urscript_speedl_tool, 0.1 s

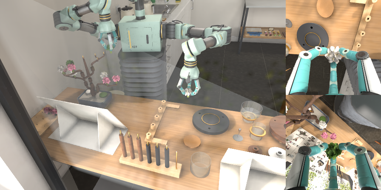R -222 433 1128, -1 100 -2, 98 0 -21, 33, tips 0 -25 146, 20 12 146, -22 13 147. L 190 620 905, -1 100 0, -97 -1 -26, 34, tips 0 25 146, 23 -12 146, -21 -12 146. Base. Camera 1577, -5 57 82, 100 8 0

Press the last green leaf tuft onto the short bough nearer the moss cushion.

speedl(in_tool([0.000, 0.000, 0.000, 0.00, 0.00, 0.00]), a=5) # right
rq_move(222) # right
set_thumb([0.000, 0.000, 0.000]) # right
set_index([0.000, 0.000, 0.000]) # right
set_middle([0.000, 0.000, 0.000]) # right
speedl(in_tool([0.000, 0.000, 0.000, 0.00, 0.00, 0.00]), a=5) # left
rq_move(221) # left
set_thumb([0.000, 0.000, 0.000]) # left
set_index([0.000, 0.000, 0.000]) # left
set_middle([0.000, 0.000, 0.000]) # left
set_base([0.015, -0.015, -0.55])
